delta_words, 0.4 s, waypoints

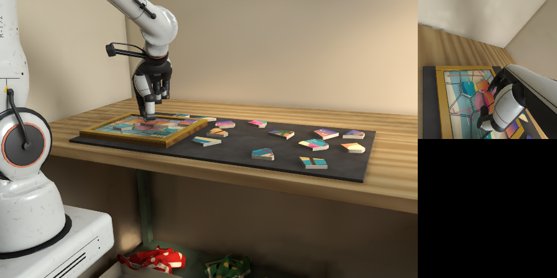R -187 267 1080, -2 100 0, -31 0 95, 30, tips 23 31 157, 23 102 159, 9 62 106, -14 58 93, -30 56 85. Camera 309, -1 29 96, 100 3 0

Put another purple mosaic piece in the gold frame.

R right 152 down 1 away 20 cw 3 tipright 1 close 1t500500500i500500500m500500500r500500499l500500500
